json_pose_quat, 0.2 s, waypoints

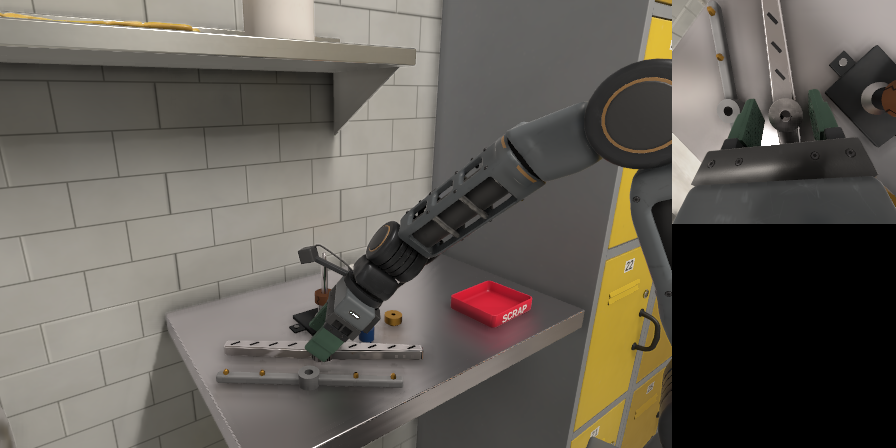R 540 87 33, 49 38 -78, 62 -78 1, 56. Base. Camera 128 520 400, 63 -72 -29, -75 -66 -1
{"arm": {"position": [0.540, 0.087, 0.033], "rotation": [0.105, -0.891, -0.313, -0.312], "gripper": 0.056}, "base": [0.000, 0.000, 0.000]}

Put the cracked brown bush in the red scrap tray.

{"arm": {"position": [0.539, 0.081, 0.053], "rotation": [0.103, -0.893, -0.307, -0.313]}}
